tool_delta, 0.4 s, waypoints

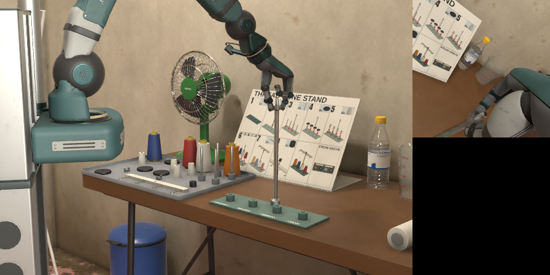R 184 212 1557, 0 100 0, 93 0 37, 8, tips 15 30 124, 16 63 125, 7 44 70. Base. Camera 1233, 0 19 98, 100 0 0

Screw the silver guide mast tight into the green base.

R500500500500500500503t488499500i511501500m500500500 B500500500
